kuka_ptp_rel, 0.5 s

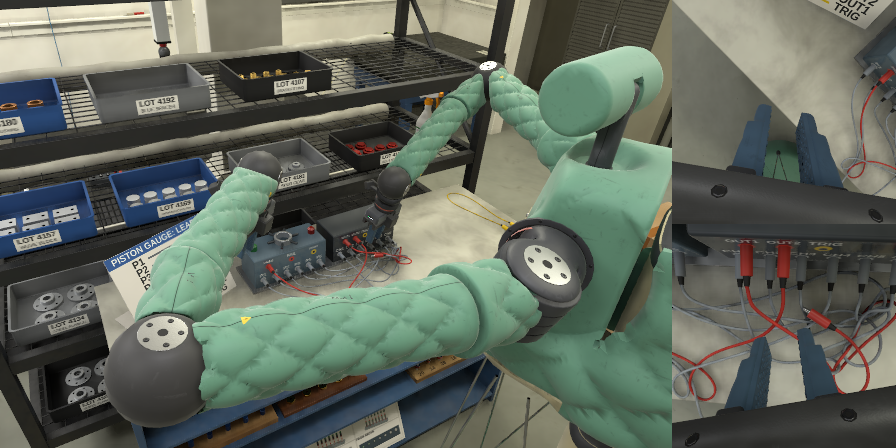R joints 101 45 -118 134 -115 73 -79, 584 -138 135, 25 -4 -97, -12 -99 1, 24. L joints 109 65 -104 128 -97 83 -107, 653 305 310, 26 4 -97, 18 -98 0, 23. Torso joints 788. Camera -20 901 957, 49 -68 -55, -80 -60 3

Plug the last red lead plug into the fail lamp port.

R: PTP_REL {A1 2.68, A2 5.04, A3 -5.22, A4 -2.13, A5 9.74, A6 -7.63, A7 -44.90}
L: PTP_REL {A1 -0.08, A2 0.04, A3 -0.04, A4 -0.14, A5 -0.02, A6 -0.10, A7 -0.16}
